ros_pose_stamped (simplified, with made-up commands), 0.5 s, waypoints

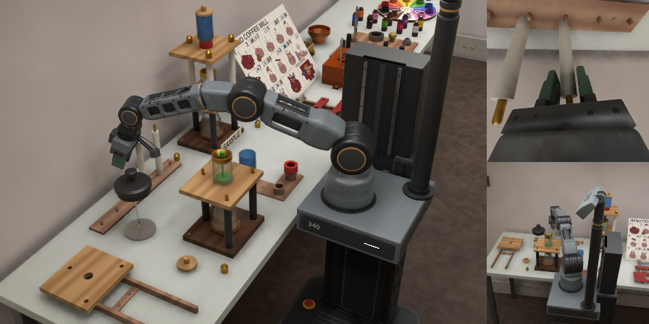R 287 -646 972, 10 -33 -94, 96 28 1, 30. Base. Camera 1388 480 2006, -70 -44 -57, -51 86 -3
pose: {position: {x: 0.2865, y: -0.6461, z: 0.9722}, orientation: {x: 0.592, y: 0.787, z: -0.103, w: 0.141}}
gripper: {position: 0.0301}
base: {forward: 0.0000, left: 0.0000, turn_left: 0.000}

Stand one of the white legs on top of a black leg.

pose: {position: {x: 0.2865, y: -0.6460, z: 0.9823}, orientation: {x: 0.591, y: 0.787, z: -0.103, w: 0.141}}
gripper: {position: 0.0002}
base: {forward: 0.0003, left: 0.0000, turn_left: 0.000}
